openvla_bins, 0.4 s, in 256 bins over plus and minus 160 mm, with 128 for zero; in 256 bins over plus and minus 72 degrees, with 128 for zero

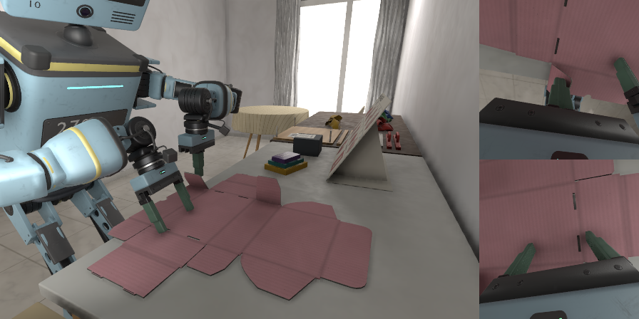R -150 133 634, 42 90 10, -39 28 -88, 99. L -120 38 794, 0 95 30, -48 27 -84, 0. Base. Camera 331, 0 -96 -30

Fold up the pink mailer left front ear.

128 128 128 128 128 128 229 121 160 124 128 128 128 0 128 128 128
